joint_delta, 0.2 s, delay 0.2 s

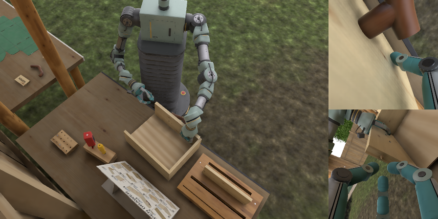R joints 0 21 -21 119 76 -40 148, 452 -26 878, 60 80 -10, -5 -8 -100, 16, tips 0 -16 147, 14 8 147, -14 8 147. L joints 72 18 -67 41 100 -107 17, 657 240 822, 0 0 -100, -80 60 0, 10, tips 0 20 146, 4 -9 140, -5 -9 141. Torso joints 352. Base. Camera 1274 146 2141, -52 -5 -86, -13 99 2

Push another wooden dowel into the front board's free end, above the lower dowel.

R473589527509614544426499t500500500i501501500m499501500 L503498500497502497499506t500504501i505499501m495499501 B500500500
